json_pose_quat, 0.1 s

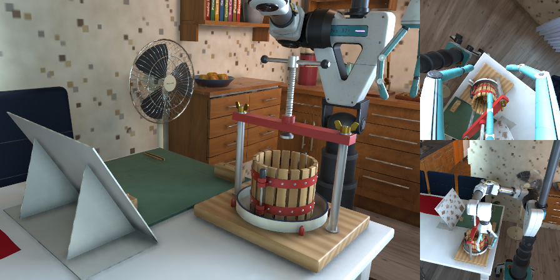R 342 251 1111, 0 0 -100, 100 6 0, 89, tips 0 -51 200, 44 26 199, -44 26 199. Base. Camera 1263 419 1234, -75 -60 -28, -63 78 2
{"arm": {"position": [0.342, 0.251, 1.111], "rotation": [0.001, -0.687, -0.727, 0.002], "gripper": 0.089, "thumb": [0.000, -0.051, 0.200], "index": [0.044, 0.026, 0.199], "middle": [-0.044, 0.026, 0.199]}, "base": [0.000, 0.000, 0.000]}

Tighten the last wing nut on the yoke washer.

{"done": true}
